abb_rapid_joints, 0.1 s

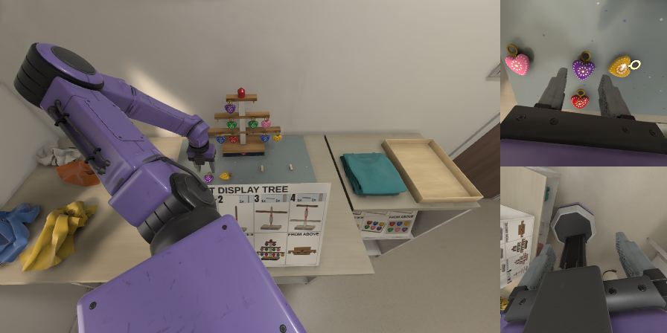R joints 170 35 35 119 -8 -91 72, 385 -178 391, 0 0 -100, 0 -100 0, 94. L joints 32 126 98 118 92 47 31, 205 572 80, 0 0 -100, 82 -58 0, 49. Torso joints 800. Base. Head 57 52. Camera 91 63 710, 34 52 -78, 84 -54 0
T_ROB_R: MoveAbsJ [169.7,35.0,34.9,118.7,-8.5,-91.3,71.9], vmax, fine, tool0;
T_ROB_R: g_MoveTo 94.0;
T_ROB_L: MoveAbsJ [32.1,125.6,98.0,117.7,91.5,46.5,30.7], vmax, fine, tool0;
T_ROB_L: g_MoveTo 48.6;
Set_torso [800.1];
Set_base [0.0,0.0,0.0];
Set_head [57.3,51.5];

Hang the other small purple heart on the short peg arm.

T_ROB_L: MoveAbsJ [31.8,124.6,97.6,117.3,90.9,45.8,31.8], vmax, fine, tool0;
